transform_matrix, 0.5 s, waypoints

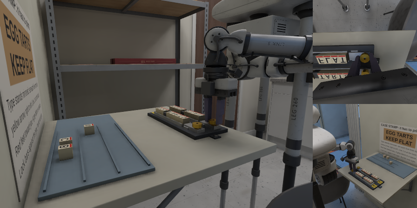R 516 122 39, 0 0 -100, -20 98 0, 27. Base. Camera 913 515 194, -45 -87 -20, -88 47 -2
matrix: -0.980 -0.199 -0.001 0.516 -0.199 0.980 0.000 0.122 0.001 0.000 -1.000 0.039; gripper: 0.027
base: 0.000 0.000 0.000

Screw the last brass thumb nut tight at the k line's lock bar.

matrix: -0.809 0.588 0.000 0.515 0.588 0.809 0.000 0.122 0.000 0.000 -1.000 0.039; gripper: 0.042
